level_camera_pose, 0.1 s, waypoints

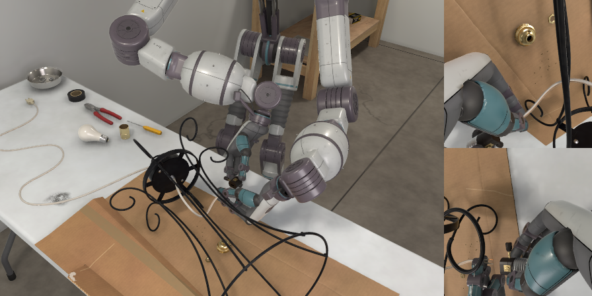R 47 837 942, -7 38 -92, -44 82 37, 20, tips 21 36 153, 30 77 154, 6 77 154. L 6 841 873, -81 13 58, -3 -98 17, 0, tips 22 -48 155, 24 -68 156, 9 -56 79. Camera 1667, 0 61 79, 100 0 0
R512709485493538408456582537020t500500500i500500500m500500500 L502710468419513558497402517000t500500500i500500500m500500500

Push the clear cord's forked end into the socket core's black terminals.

R511709485492538408455582537006t504531489i499481493m500488495 Lt503469488i506530487
